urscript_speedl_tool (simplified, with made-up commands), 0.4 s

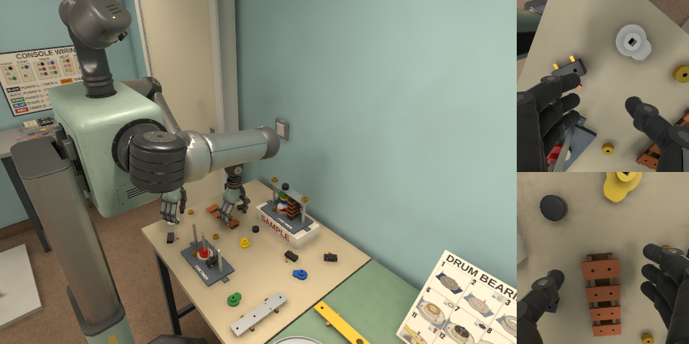R -95 865 1052, -2 100 -3, -73 -3 -68, 83, tips 0 -51 145, 23 50 147, 0 50 147, -23 50 147. L -332 851 1036, -1 100 -4, 38 4 92, 48, tips 0 33 145, 23 -32 147, 0 -32 147, -23 -32 147. Base. Camera 939, 0 53 85, 100 0 0

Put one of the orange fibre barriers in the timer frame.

right: speedl(in_tool([-0.055, -0.009, 0.046, 0.00, 0.00, 0.00]), a=5)
right: rq_move(85)
right: set_thumb([0.000, 0.000, 0.000])
right: set_index([0.000, 0.000, 0.000])
right: set_middle([0.000, 0.000, 0.000])
right: set_ring([0.000, 0.000, 0.000])
left: speedl(in_tool([0.133, 0.070, 0.055, 0.02, -0.02, -0.22]), a=5)
left: rq_move(159)
left: set_thumb([0.000, 0.000, 0.000])
left: set_index([0.000, 0.000, 0.000])
left: set_middle([0.000, 0.000, 0.000])
left: set_ring([0.000, 0.000, 0.000])
set_base([0.000, 0.000, 0.000])
